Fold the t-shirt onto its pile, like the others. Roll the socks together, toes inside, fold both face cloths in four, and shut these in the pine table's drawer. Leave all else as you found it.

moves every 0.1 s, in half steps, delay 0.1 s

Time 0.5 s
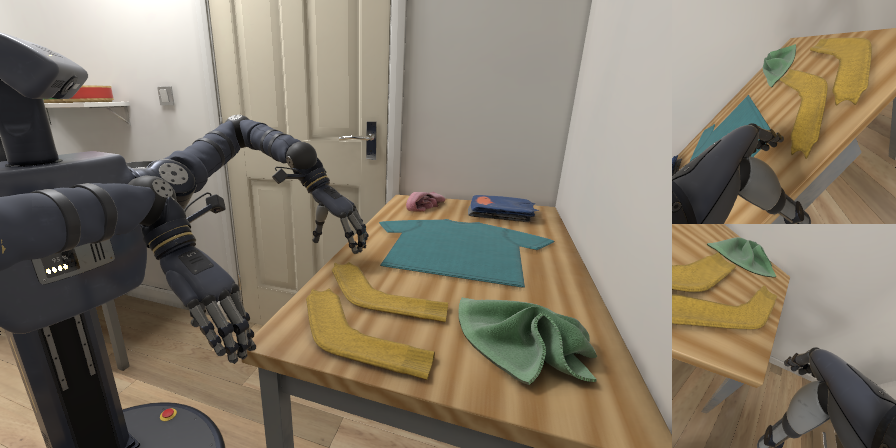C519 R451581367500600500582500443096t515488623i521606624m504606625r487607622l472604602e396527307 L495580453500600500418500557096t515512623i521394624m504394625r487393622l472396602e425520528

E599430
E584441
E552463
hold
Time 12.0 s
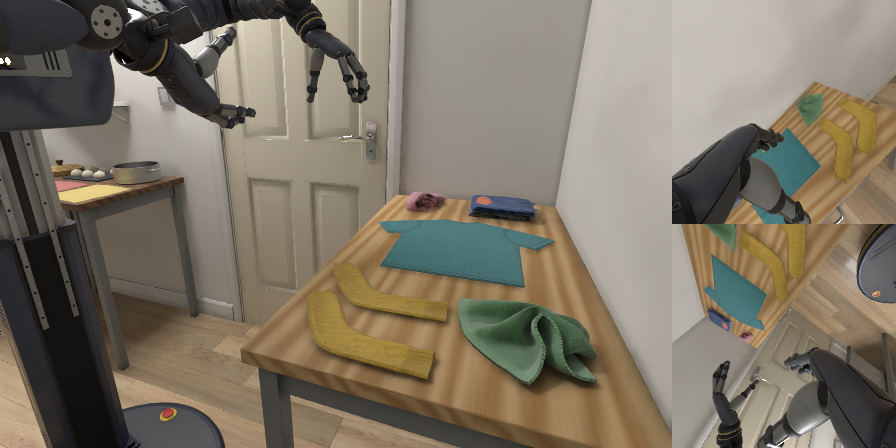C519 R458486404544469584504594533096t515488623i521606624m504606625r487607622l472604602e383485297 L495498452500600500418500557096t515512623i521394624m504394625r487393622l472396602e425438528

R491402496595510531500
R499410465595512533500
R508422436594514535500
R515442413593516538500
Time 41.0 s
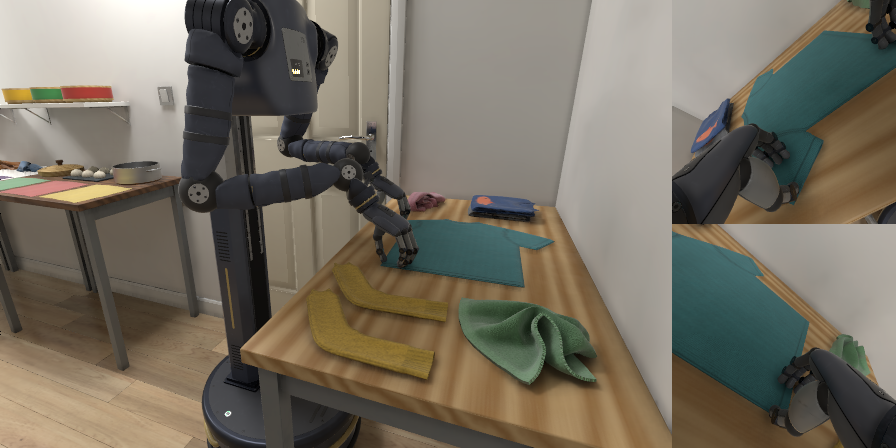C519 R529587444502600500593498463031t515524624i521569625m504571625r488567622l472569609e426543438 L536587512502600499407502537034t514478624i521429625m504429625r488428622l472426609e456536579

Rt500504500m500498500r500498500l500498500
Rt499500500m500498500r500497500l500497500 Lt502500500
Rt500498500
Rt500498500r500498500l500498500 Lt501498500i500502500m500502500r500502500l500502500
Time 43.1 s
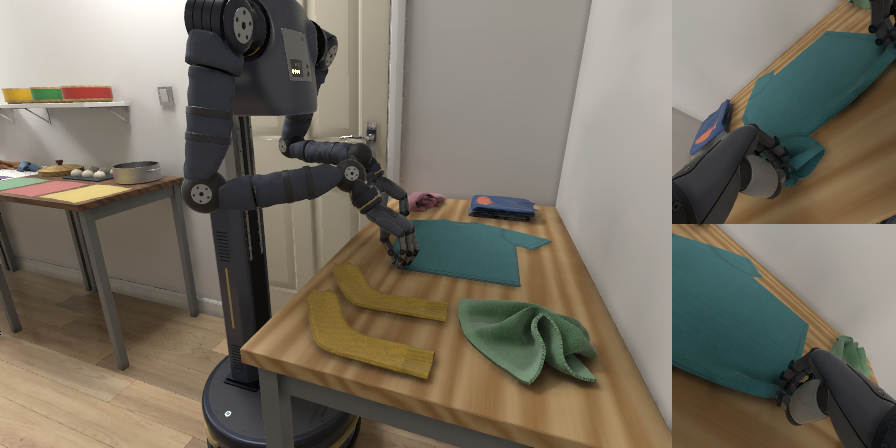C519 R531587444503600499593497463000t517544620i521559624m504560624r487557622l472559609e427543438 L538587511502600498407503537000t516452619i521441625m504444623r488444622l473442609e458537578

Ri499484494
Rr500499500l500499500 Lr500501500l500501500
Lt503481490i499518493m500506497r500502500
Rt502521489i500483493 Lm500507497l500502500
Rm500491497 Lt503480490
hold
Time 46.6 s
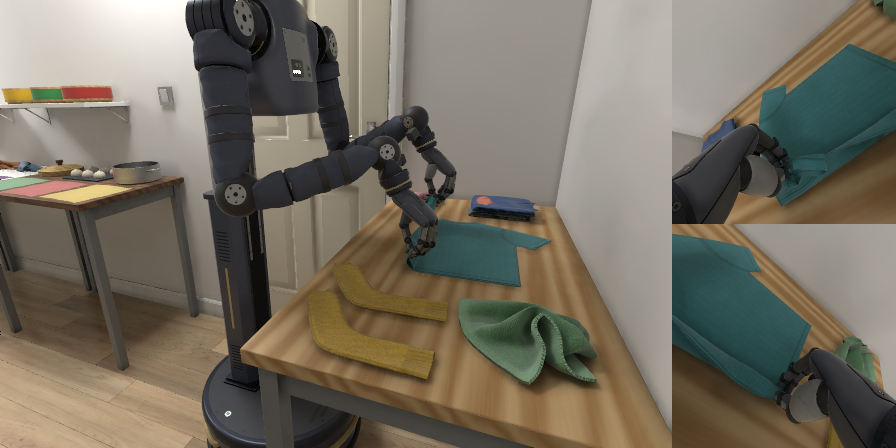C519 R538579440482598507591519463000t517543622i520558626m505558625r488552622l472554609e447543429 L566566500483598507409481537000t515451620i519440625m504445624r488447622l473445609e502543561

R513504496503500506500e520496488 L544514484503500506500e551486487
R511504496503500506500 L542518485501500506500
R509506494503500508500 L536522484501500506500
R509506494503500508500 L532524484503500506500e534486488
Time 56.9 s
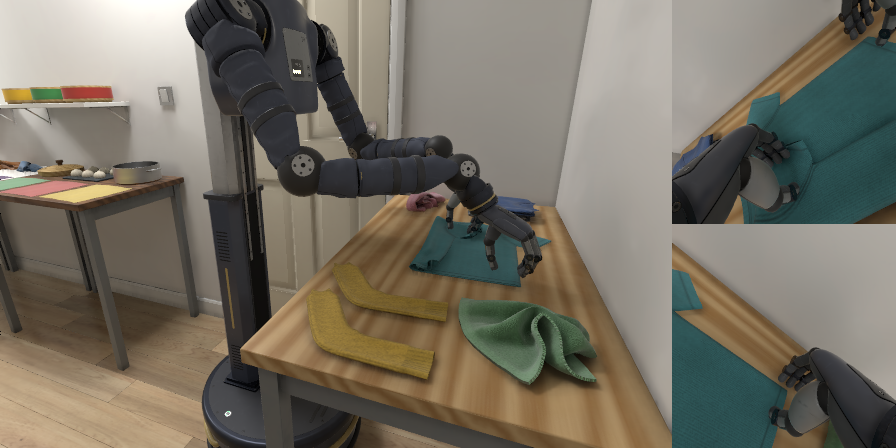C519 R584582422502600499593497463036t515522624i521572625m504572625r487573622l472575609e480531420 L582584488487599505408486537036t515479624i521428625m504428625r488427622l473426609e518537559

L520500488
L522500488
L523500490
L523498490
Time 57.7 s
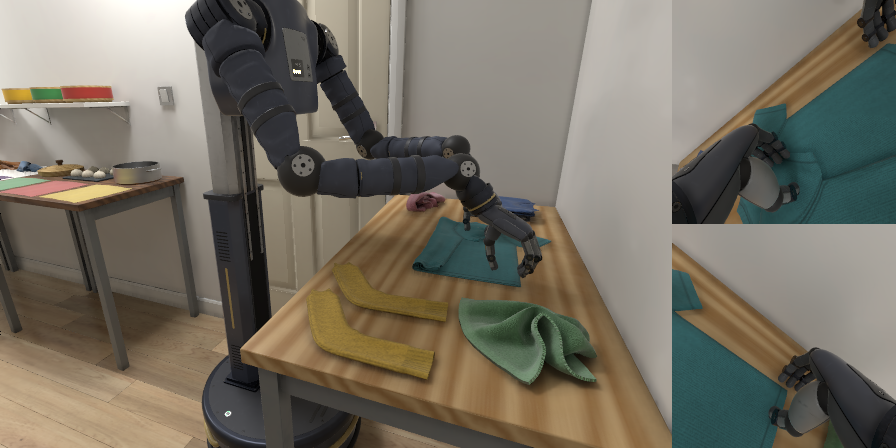C519 R584582422502600499593498463036t515522624i521572625m504572625r487573622l472575609e480531420 L592583483488599505408487537036t515479624i521428625m504428625r488427622l473426609e525534552

L531470493497500494500
L519480495
L506494499
hold
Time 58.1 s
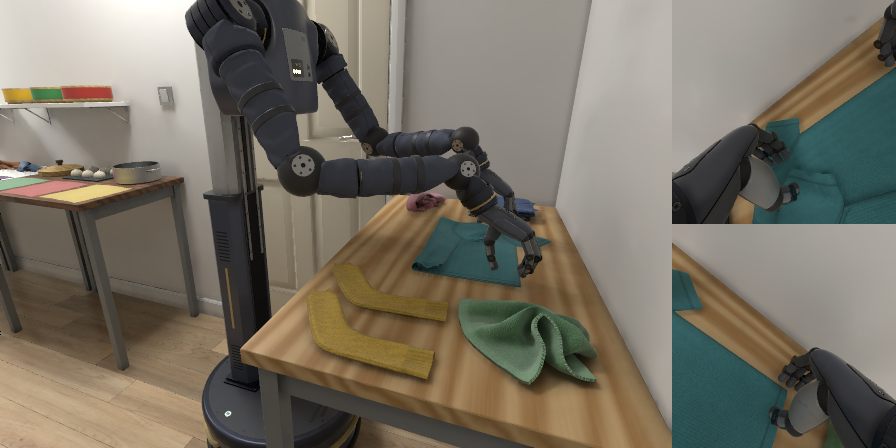C519 R584582422502600499593498463036t515522624i521572625m504572625r487573622l472575609e480531420 L598577481491600503408491537036t515479624i521428625m504428625r488427622l473426609e528532551

hold
L525500494499500494500
L553500487498500490500
L562498481496500490500
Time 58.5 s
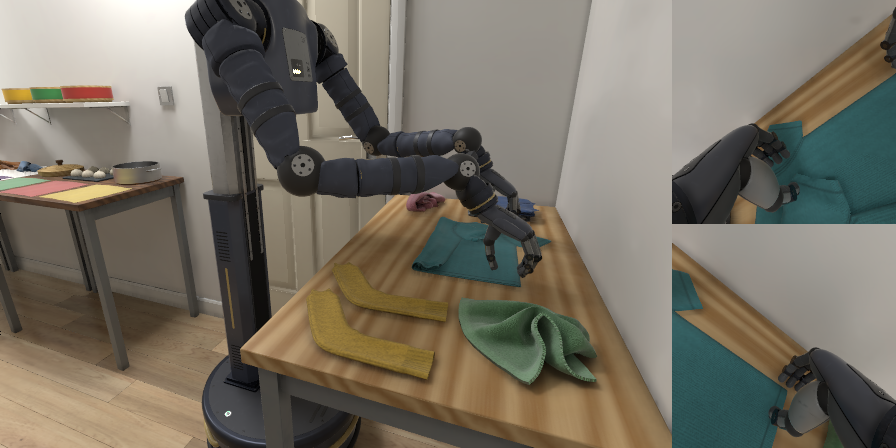C519 R584582422502600499593497463036t515522624i521572625m504572625r487573622l472575609e480531420 L602577480494600502407493537036t515479624i521428625m504428625r488427622l473426609e529532550

L562498481496500490500
L560498486496500489500
L557500488496500489500
L545510488
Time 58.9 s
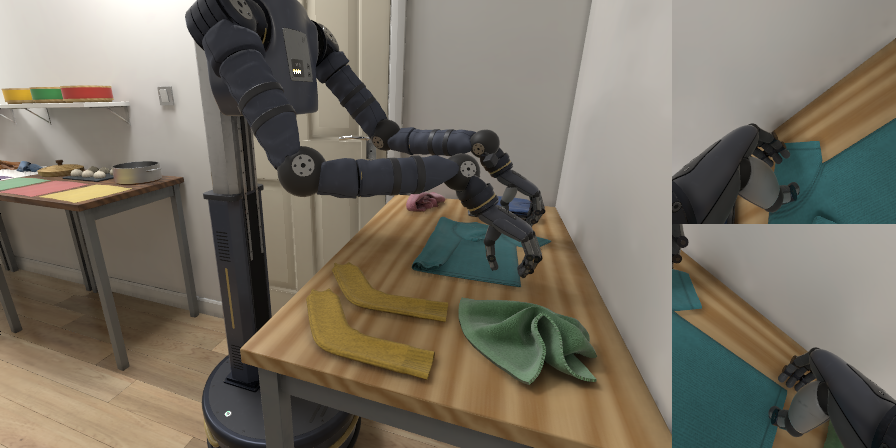C519 R584582422502600499593498463036t515522624i521572625m504572625r487573622l472575609e480531420 L616577477501600500407501537036t515479624i521428625m504428625r488427622l473426609e535527543

L533518490
L527522491
L525520492
L515512493
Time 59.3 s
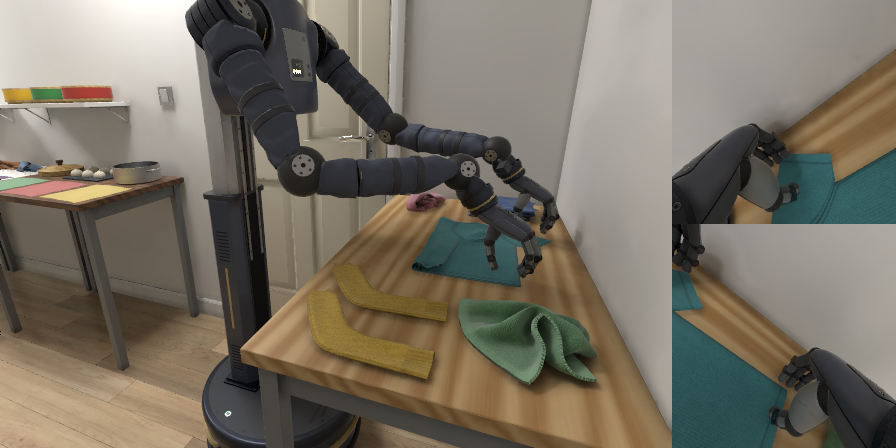C519 R584582422502600499593498463036t515522624i521572625m504572625r487573622l472575609e480531420 L624581475503600499407503537036t515479624i521428625m504428625r488427622l473426609e539521537

L504502497
hold
L499500504
L496498503
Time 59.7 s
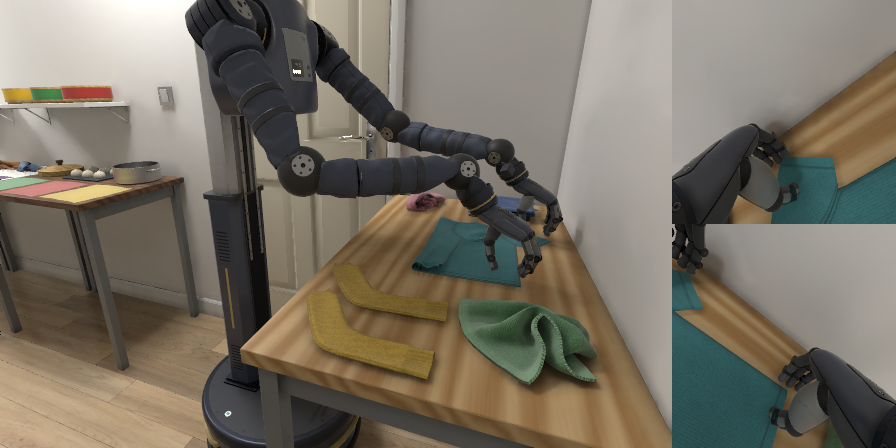C519 R584582422502600499593498463036t515522624i521572625m504572625r487573622l472575609e480531420 L625582474503600499407503537036t515479624i521428625m504428625r488427622l473426609e541520534

L485486507500498502500
L472470513
L465462518501500504500e488522547
L459464521
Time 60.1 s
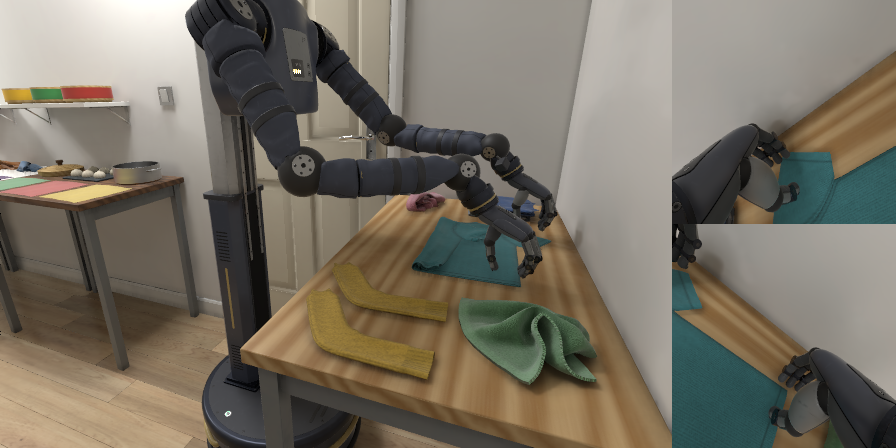C519 R584582422502600499593498463036t515522624i521572625m504572625r487573622l472575609e480531420 L621577476502600499407502537036t515479624i521428625m504428625r488427622l473426609e539523538

L449478525501500506500
L440494528503500508500
L436500531503500508500
L436500531503500508500
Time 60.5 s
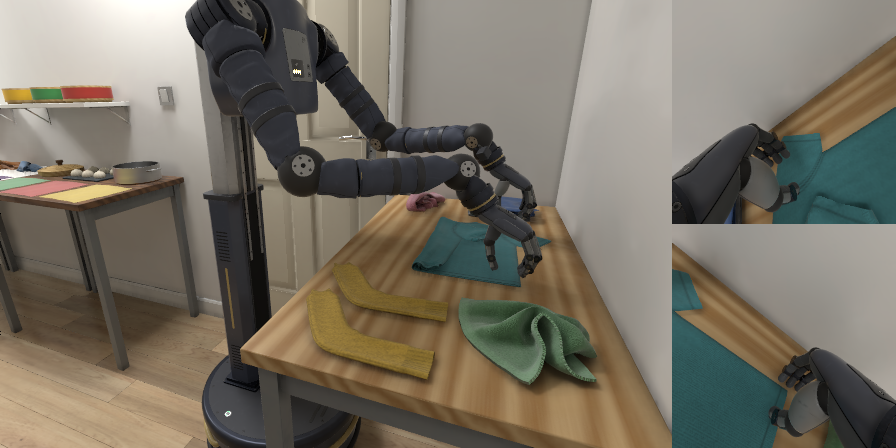C519 R584582422502600499593498463036t515522624i521572625m504572625r487573622l472575609e480531420 L609574482498600501407498537036t515479624i521428625m504428625r488427622l473426609e534528549

L435500533503500508500
L435502533503500508500
L434502531504500510500
L434500531504500510500
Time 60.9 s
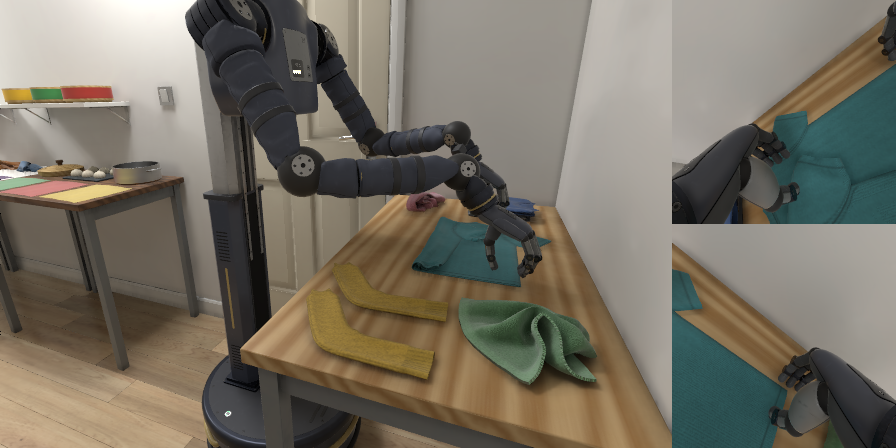C519 R584582422502600499593498463036t515522624i521572625m504572625r487573622l472575609e480531420 L594574489493600503407492536036t515479624i521428625m504428625r488427622l473426609e526533558

L436500531503502508500
L436504531503502506500
L436520529501500504500
L441536524e458508540
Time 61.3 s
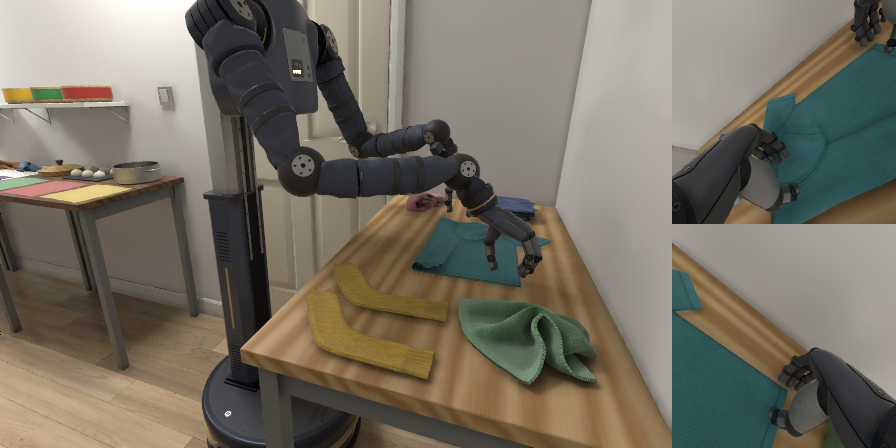C519 R584582422502600499593498463036t515522624i521572625m504572625r487573622l472575609e480531420 L580574496488599505408487537036t515479624i521428625m504428625r488427622l473426609e518536567

L464534514500500502500
L489524504
L500518498
L500518498
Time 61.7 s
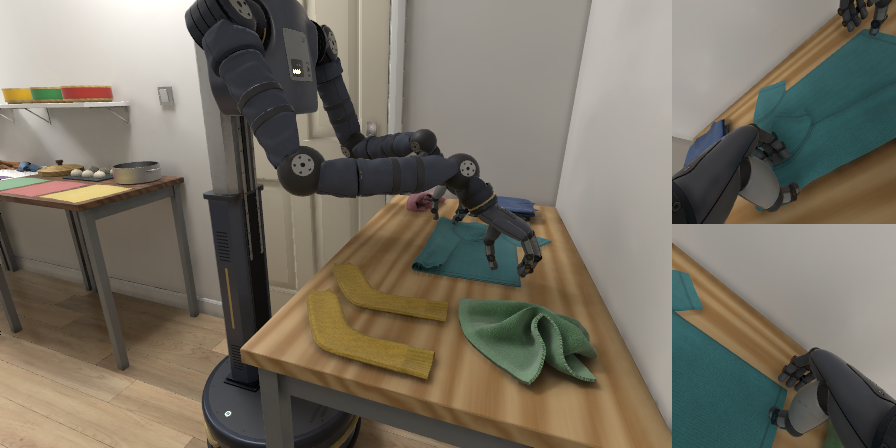C519 R584582422502600499593497463036t515522624i521572625m504572625r487573622l472575609e480531420 L573581499487599505408486537036t515479624i521428625m504428625r488427622l473426609e512538572

L500518500
L498514502
L494508503
L490504504
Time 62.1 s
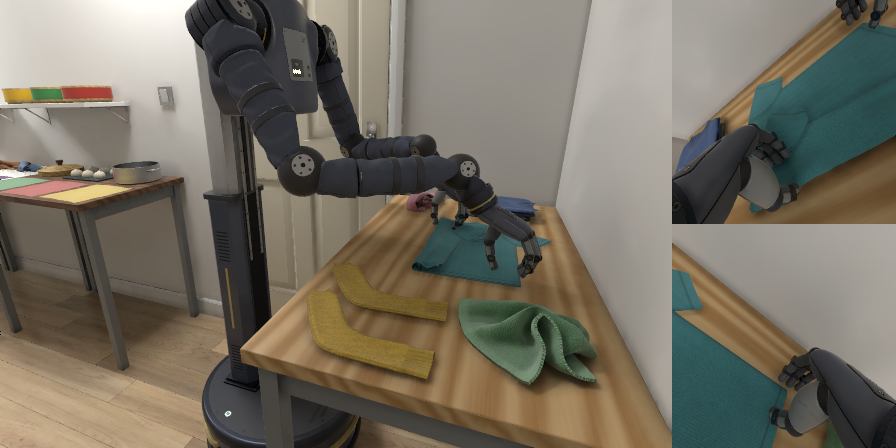C519 R584582422502600499593498463036t515522624i521572625m504572625r487573622l472575609e480531420 L573584499487599505408486537036t515479624i521428625m504428625r488427622l473426609e511538572

L489500504
L487498506
L485500507
L485500507
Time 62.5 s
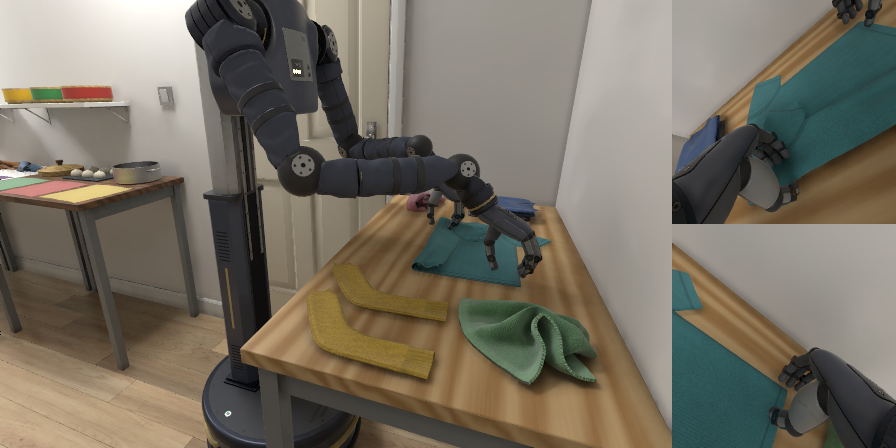C519 R584582422502600499593498463036t515522624i521572625m504572625r487573622l472575609e480531420 L570584500487599505408486537036t515479624i521428625m504428625r488427622l473426609e509538573

L487500506
L489500506
L487500504
L487500504
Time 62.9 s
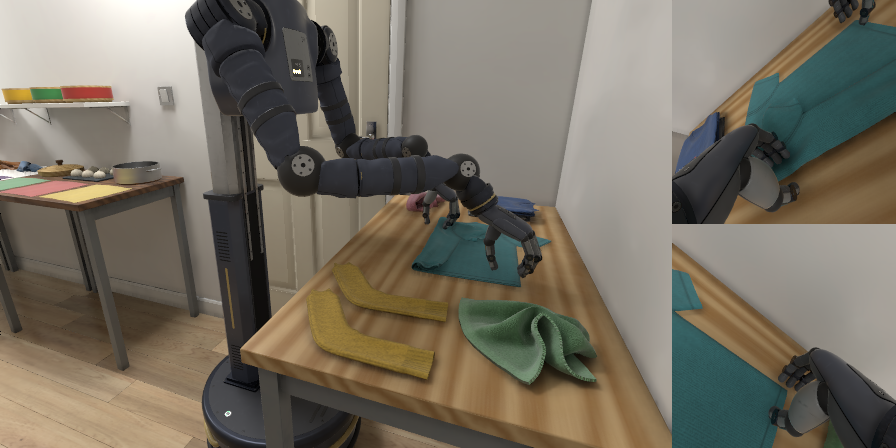C519 R584582422502600499593498463036t515522624i521572625m504572625r487573622l472575609e480531420 L568585501487599505408486537036t515479624i521428625m504428625r488427622l473426609e507538575

L487500504
L487500506
L487500506
L489500504
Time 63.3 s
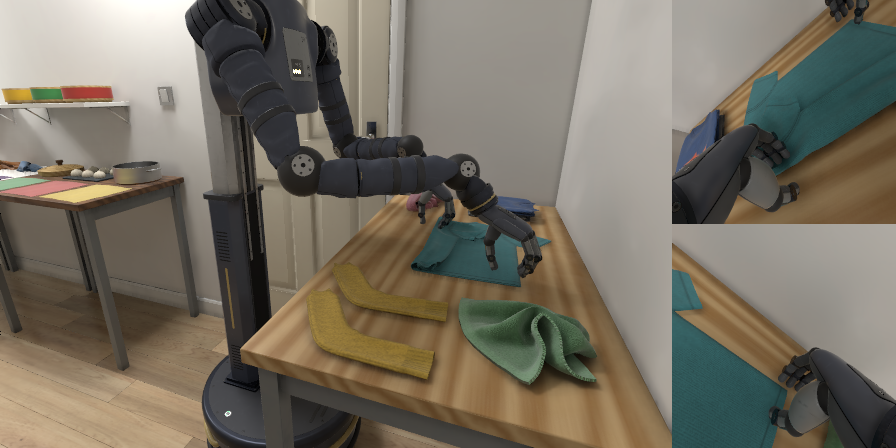C519 R584582422502600499593498463036t515522624i521572625m504572625r487573622l472575609e480531420 L565585502487599505408486537036t515479624i521428625m504428625r488427622l473426609e505539577

L492500501
L496500501
hold
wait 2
L502486500500500498500
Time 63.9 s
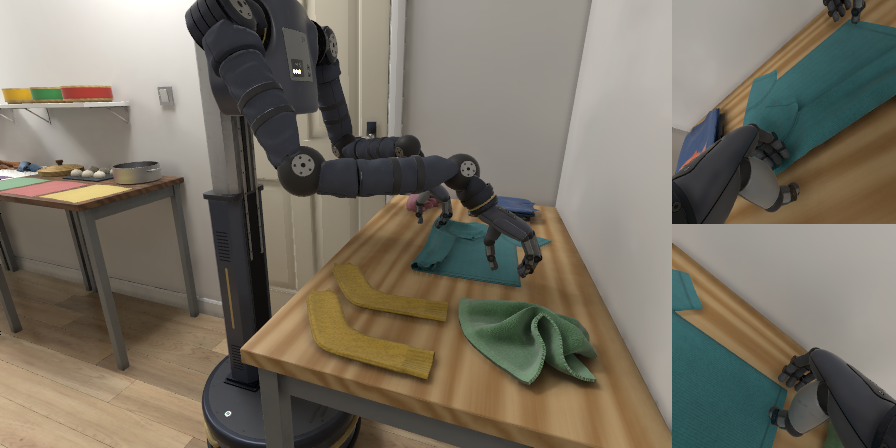C519 R584582422502600499593498463036t515522624i521572625m504572625r487573622l472575609e480531420 L563585503487599505408486537036t515479624i521428625m504428625r488427622l473426609e504539578

L504472499499500496500
L504468499499500496500
L508470497499500496500
L528474487497500496500
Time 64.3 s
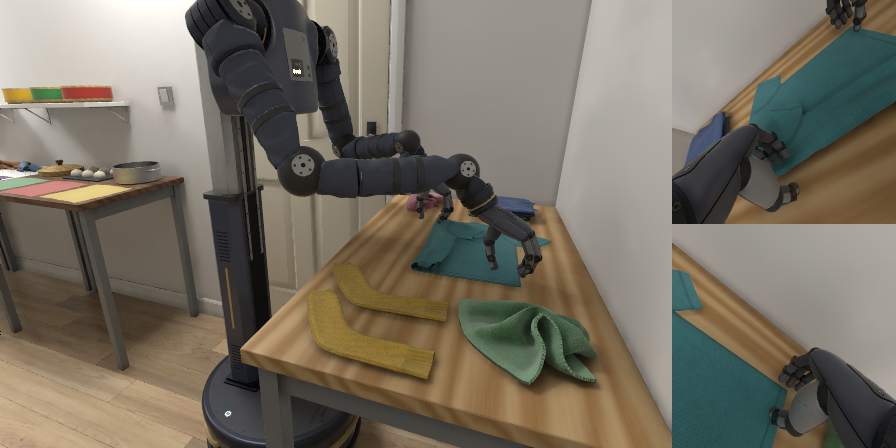C519 R584582422502600499593498463036t515522624i521572625m504572625r487573622l472575609e480531420 L564580503489599504408488537036t515479624i521428625m504428625r488427622l473426609e504538578

L549478477497500496500
L558482470499502496500
L562484469499500496500
L564490471497500494500
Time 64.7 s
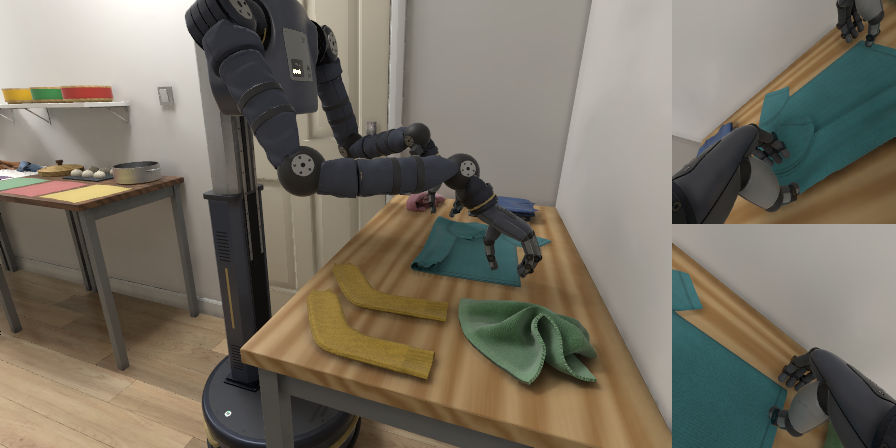C519 R584582422502600499593497463036t515522624i521572625m504572625r487573622l472575609e480531420 L573575498492600503408491537036t515479624i521428625m504428625r488427622l473426609e511538573

L568496468497500494500
L570500468499500494500
L571502466499500494500
R500500500 L572502468497500494500
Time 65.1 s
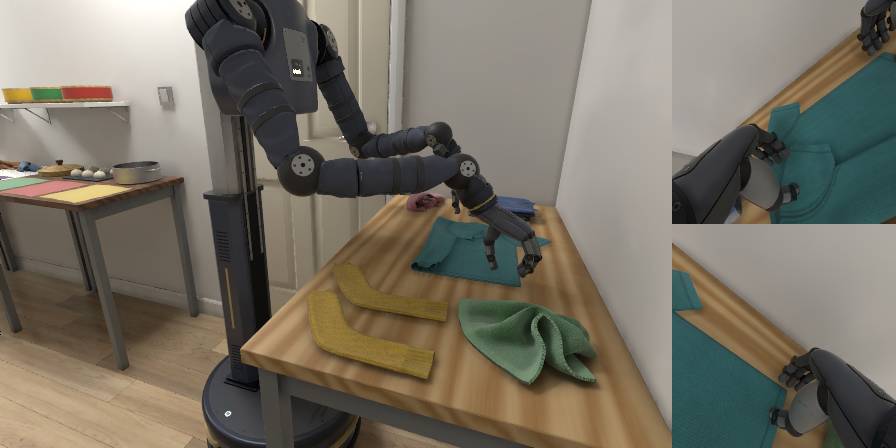C519 R584582422502600499593497463036t515522624i521572625m504572625r487573622l472575609e480531420 L588574491496600502407495537036t515479624i521428625m504428625r488427622l473426609e520536564

L569502466497500494500
L570500468497500494500
L569500466497500494500e543472456
L570502468497500494500
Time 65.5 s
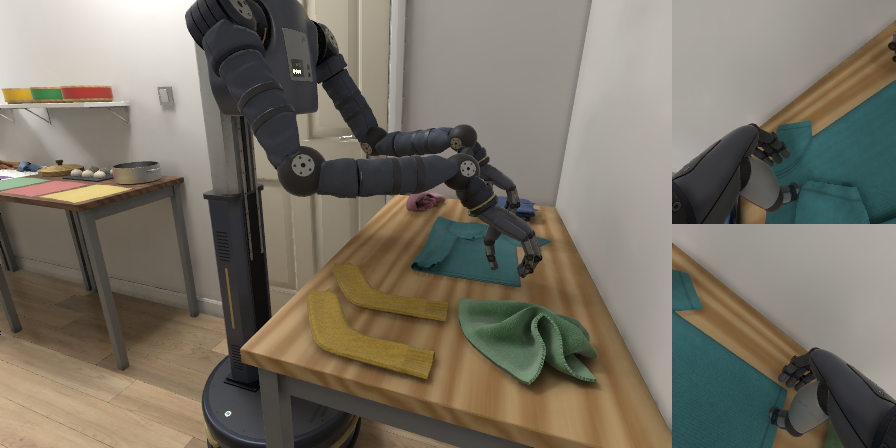C519 R584582422502600499593497463036t515522624i521572625m504572625r487573622l472575609e480531420 L604574484499600500407499537036t515479624i521428625m504428625r488427622l473426609e529532553

Rt500501500i500499500m500499500r500499500l500499500 L568504468499500494500
R502502500t501505499 L554512474
R502506500t500503500i500498500m500497500r500497500l500497500 L541522481
R502506502t500504500i500499500m500499500 L534530484
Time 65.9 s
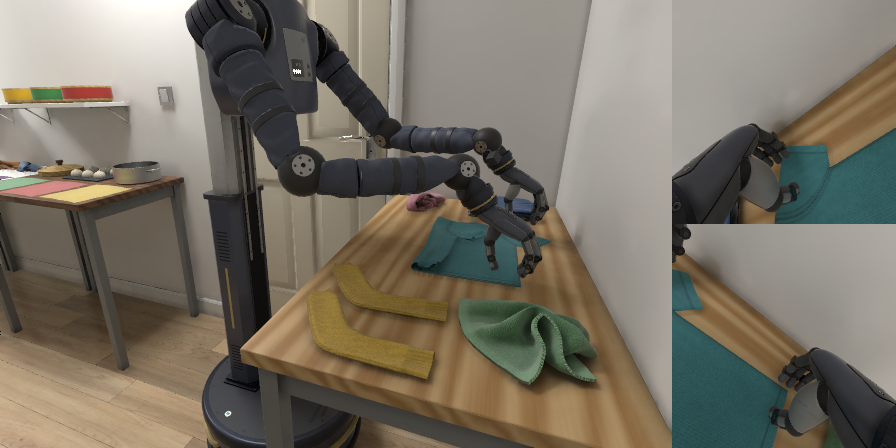C519 R584582422502600499593498463034t515523624i521571625m504572625r487572622l472574609e480531421 L618576477502600500407502538036t515479624i521428625m504428625r488427622l473426609e537525543

R502504502t501512498i500495499m500497499 L532528484
R502506500t500501500i500500501m500499500 L519522491
R500508500t501507498i500496499m500497499 L508516497
R500506500t499493502i500501501m500500501 L500514500
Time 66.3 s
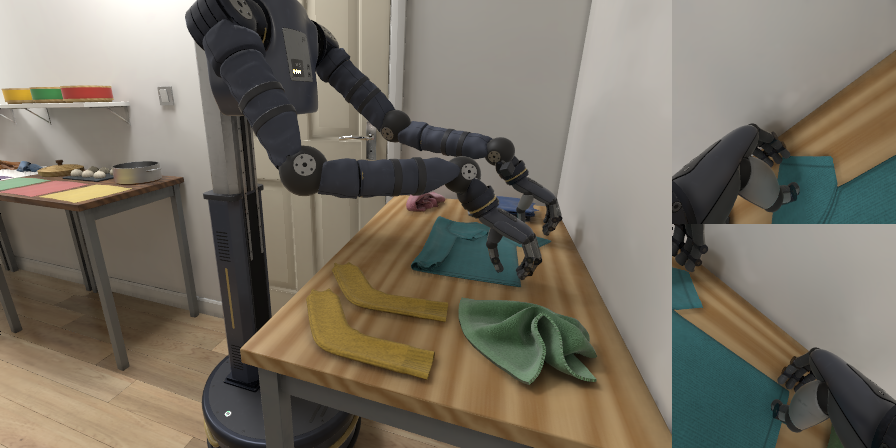C519 R585584422502600499593498463022t516532623i521568625m504569624r488570622l472572609e481530421 L625582474502600500407502538036t515479624i521428625m504428625r488427622l473426609e541519535

R500506502 L500512502
R500506500 L500514502
R500506500t500497500 L502512500
L500508498
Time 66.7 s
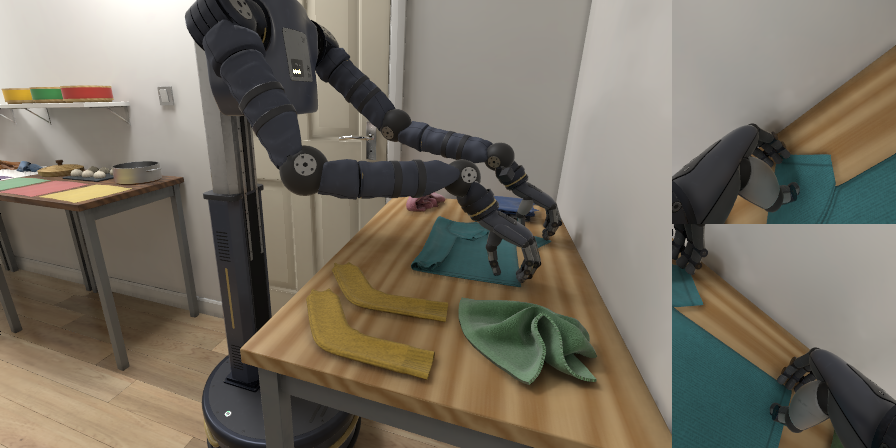C519 R585585422502600499593497463029t515525625i521569626m504569625r488570622l472572609e481531422 L625585474502600499407502538036t515479624i521428625m504428625r488427622l473426609e541519533

L500502498
R498500500 L500500498
L500500500
R500502500
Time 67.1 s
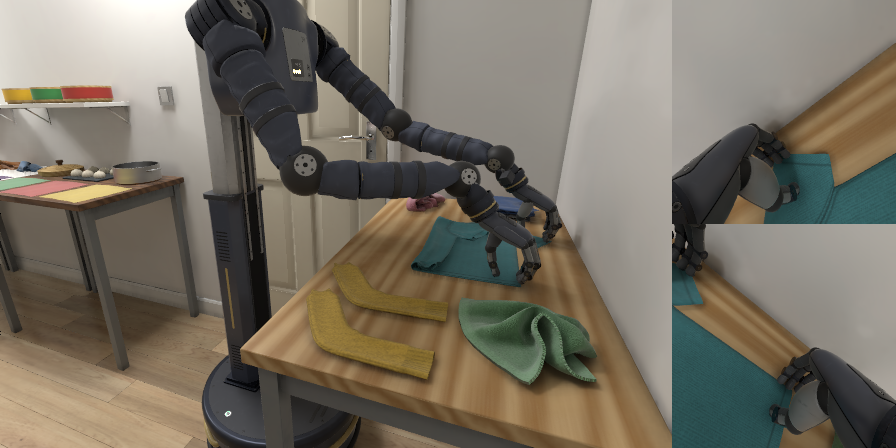C519 R585586422502600499593498463030t515524624i521569626m504569625r488570622l472572609e481531422 L625586474502600500407502538036t515479624i521428625m504428625r488427622l473426609e541518532

R500504500 L500502502
R500504500 L500506500
R500506500 L500506500
R500506500 L500506500
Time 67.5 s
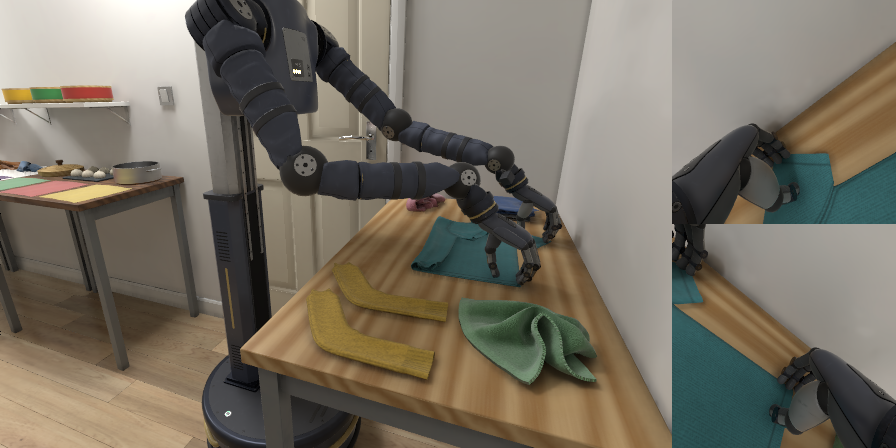C519 R585587422502600499593498463030t515524624i521569626m504569625r488570622l472572609e481531422 L625587474502600499407502538036t515479624i521428625m504428625r488427622l473426609e541518532

R500508500 L500508500
L500510500
hold
R500508498 Lt501500500
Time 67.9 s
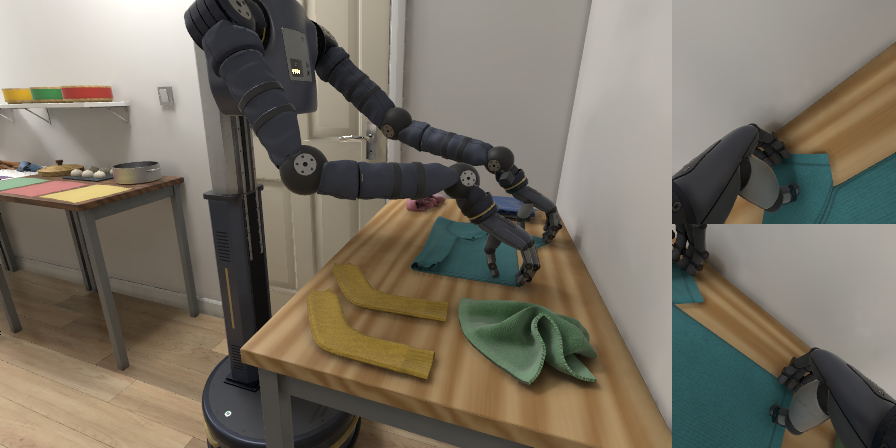C519 R585587422502600499593497463030t514525624i521569626m504569625r488570622l472572609e481531422 L625587474503600499407503538036t514479624i521428625m504428625r488427622l473426609e541517531

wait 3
Rt501503500i500498500m500499500r500493500l500493500 L498510500t501496500i500502500m500501500r500506500l499506500
R500510500t501509498i500494499m500497499 Lt502488498i500506499m500503499
R498510500t502518495i500490497m500495498 L496510503t503478495i500511498m500506499
Rt503527491i499485496m501492498 L496510503t504469489i499516495m500509497r500503500l500503500
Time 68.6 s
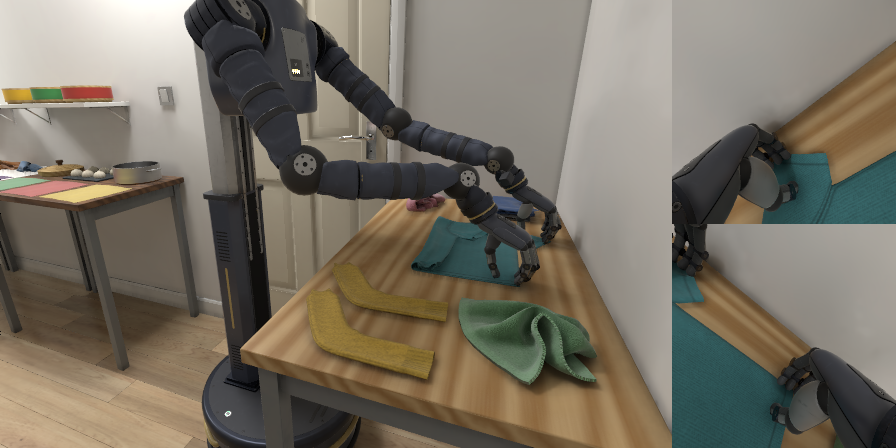C519 R584587422502600499593498463023t515528623i521566625m504567625r487564622l472566609e481531422 L625587474502600499407502538028t515473624i521431625m504430625r488432622l472431609e541518531

R498506498t503526490i499486495m501492497r500498500l500499500 L496508503t503474490i499515496m500509498r500503500l500503500
R496504501m500493499r500498500l500498500 L496508503t501484493m500508498r500505500l500504500
R496504503t502514494i500489497m500495499r500496500l500496500 L495508507t501488495i500510497l500504500
R498506500 Li500511497m500504499r500505500l500504500
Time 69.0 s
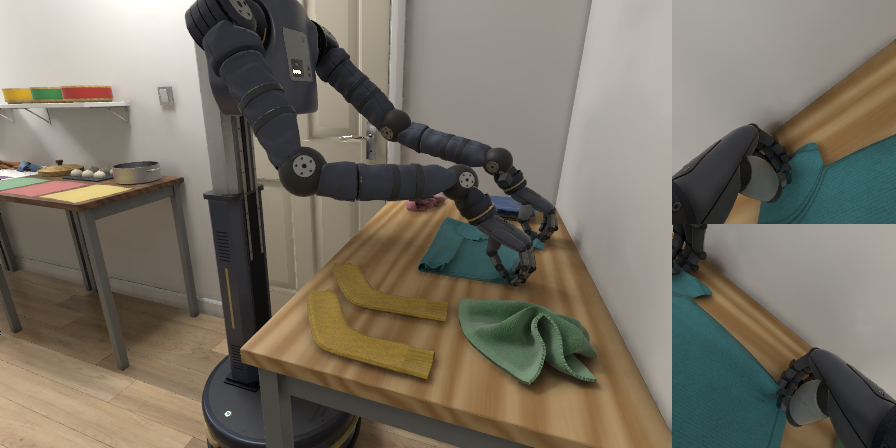C519 R584588422502600499593497463000t516545619i520559623m504559623r488561622l472564609e481531422 L625587474503600499407503538000t517454618i520440623m504440623r488437622l472434609e541519532

R498508500t502514494i500487496m500495499r500496500l500496500 L497510505t502487494i500513496m500505499r500504500l500504500
R496508503r500497500l500497500 L495510505t501488495
R496510503t502516493i499486495m500494499r500497500l500497500 L493512505t502485493i499514495m501505499r500502500l500503500
R496510503 Lt502484493i499515495m501505499r500502500l500503500
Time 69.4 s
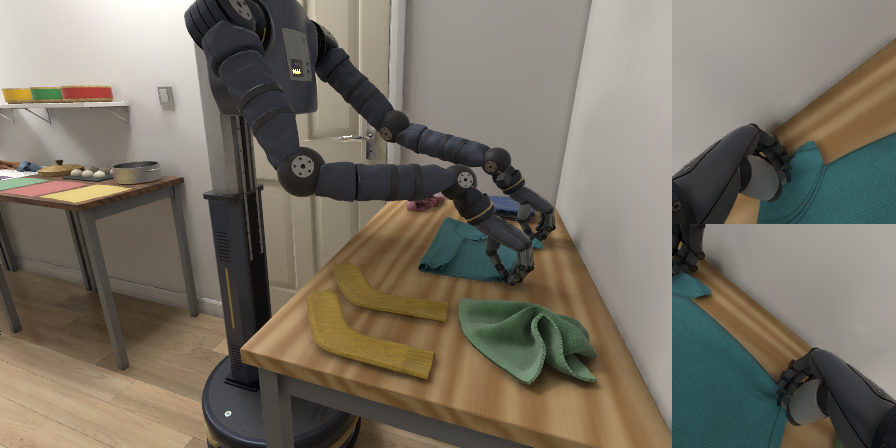C519 R584587422503600499593497463000t517546619i521559624m504557623r488557622l472559609e480531422 L624587474503600499407503538000t517454619i521439624m504442623r488441622l472439609e540520533

R494510501t502518491i499484494m500494498r500498500l501498500 L495512505i499516495r500502500
R494510501t502519491i500483494r500498500l501498500 L495514505t502484492r500502500
Ri500482494m501494498 L493514505t502483491i500518494m500506498r500502500l500502500
R496510501r500498500l500498500 Lt502482491r500502500
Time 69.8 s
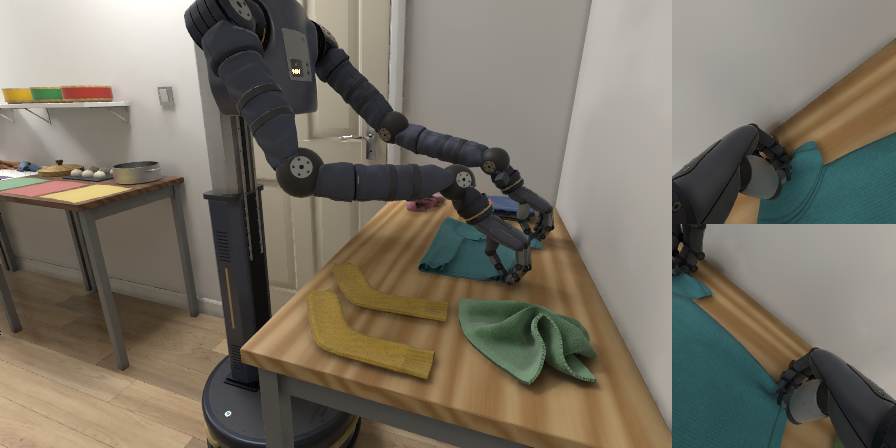C519 R583587423503600499593496463000t517546620i521559625m504556624r488555622l473557609e480532422 L623587474504600499407504538000t517453620i520439625m504443623r488443622l472441609e540520534

Rt502519490i498481493m501494498r500498500 L495514505m500507498r500502500l500502500
Rt502520490m500493497r500498500l500498500 Lt501481490i498518493r500502500
R496510501 Lt501481490l500502500
Rt503521489i499481492m500493497r500499500 Li498519493m500506498r500502500
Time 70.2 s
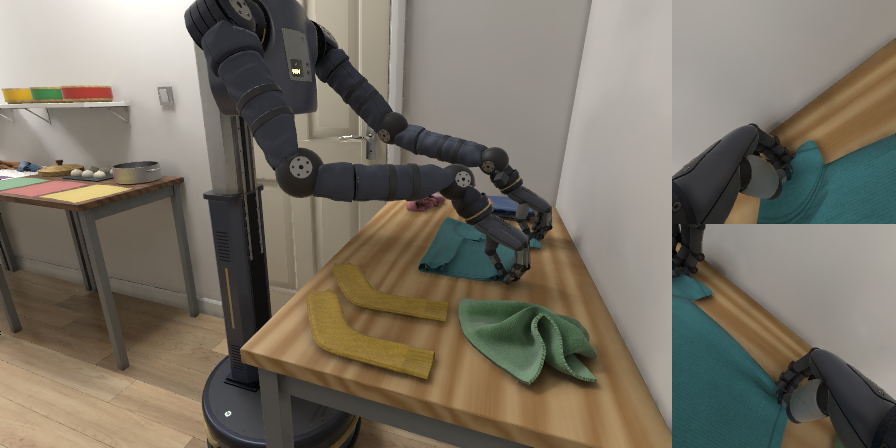C519 R583587423503600499593496463000t516546620i521559625m504555624r488552622l473555609e479532422 L623587475503600498407504538000t517454620i521440625m504444624r488446622l472443609e539521535

Ri499480492r500499500l500499500 L497514505t502480490
R498510498500500502500
Rt503521489l500499500 Li499520492m501506497r500501500l500501500
Rm501493497 Lt502479489m501507497
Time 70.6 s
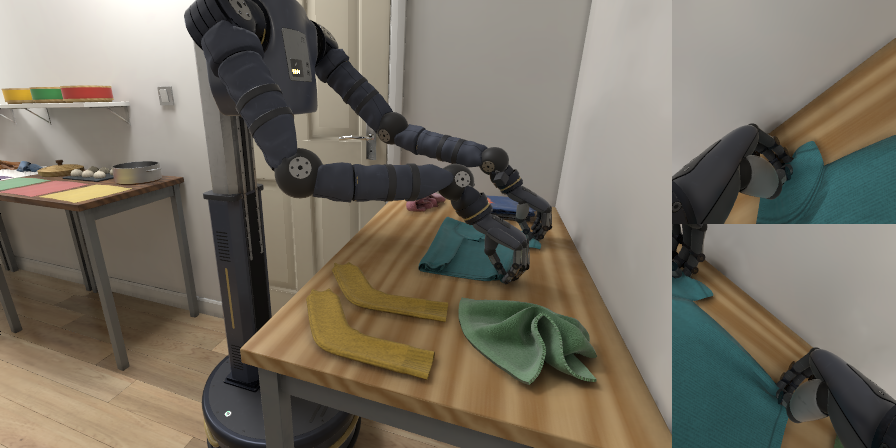C519 R583587423504600499593496463000t515546621i519559625m503555624r488551622l472554609e479532422 L623587474503600499407504538000t517454621i521440625m504445624r488447622l472445609e539521535

Ll500501500
hold
Rr500499500
Ri501480492 Lr500501500
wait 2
Rt503522489m501492497l500499500
